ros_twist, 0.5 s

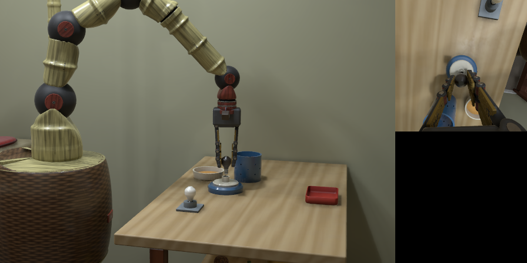R 570 137 984, 0 0 -100, -100 -3 0, 32. Camera 635 -1709 1404, -9 98 -17, 100 9 0

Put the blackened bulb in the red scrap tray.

twist: {linear: {x: 0.106, y: -0.026, z: 0.030}, angular: {x: 0.14, y: -0.12, z: -0.52}}
gripper: {position: 0.029}
